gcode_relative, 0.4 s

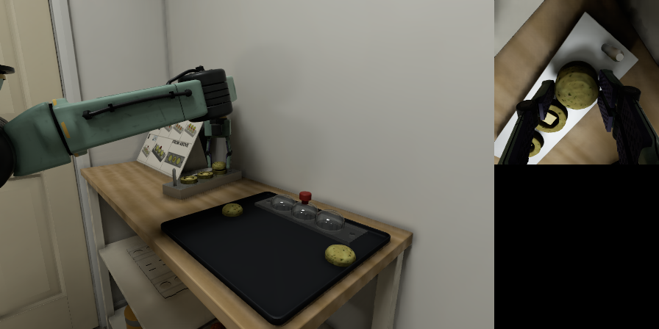R 792 291 69, 0 0 -100, 77 -64 0, 51. Base. Camera 298 -487 281, 60 76 -23, 78 -62 0

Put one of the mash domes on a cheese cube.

G91 G1 X0.2 Y0.1 Z-4.1 A0.0 B0.0 C0.0 S60.7
